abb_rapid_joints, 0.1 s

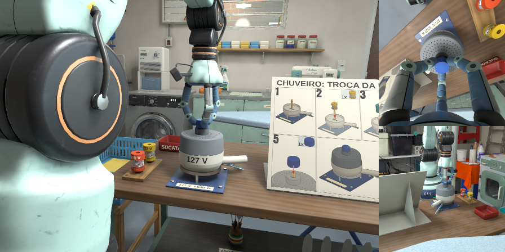R joints -10 5 115 -2 49 -36, 379 70 954, 0 0 -100, 67 74 0, 23, tips 0 -19 146, 17 9 146, -18 10 146. Torso joints 208. Base. Camera -176 -263 1079, 81 54 -21, 56 -83 2
MoveAbsJ [-10.3,5.4,115.4,-2.5,49.3,-35.8], vmax, fine, tool0;
g_MoveTo 22.7;
Set_thumb [0.0,-18.7,146.4];
Set_index [16.7,9.4,146.2];
Set_middle [-17.5,9.9,145.8];
Set_torso [207.6];
Set_base [0.0,0.0,0.0];

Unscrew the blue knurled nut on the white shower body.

MoveAbsJ [-10.6,5.2,115.5,-2.9,49.0,-62.3], vmax, fine, tool0;
g_MoveTo 7.8;
Set_thumb [0.0,1.2,135.7];
Set_index [-6.3,-4.0,131.7];
Set_middle [4.9,-2.1,131.4];
Set_base [0.0,0.1,0.0];
